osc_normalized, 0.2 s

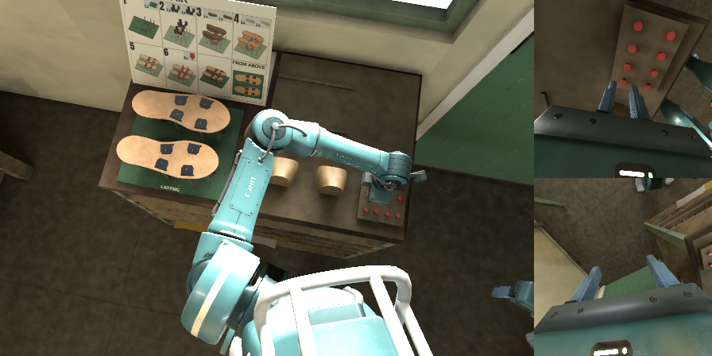R 327 -362 1038, 0 -1 -100, 0 100 -1, 80. L 450 16 907, 0 1 -100, -95 -31 0, 24. Base. Camera 97 150 1951, 23 12 -97, 48 -88 0

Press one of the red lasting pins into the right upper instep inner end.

[0.000, 0.000, 0.000, 0.000, 0.000, 0.000, -0.46, 0.003, -0.005, -0.084, 0.007, -0.012, 0.000, 0.62, 0.000, 0.000, 0.000]
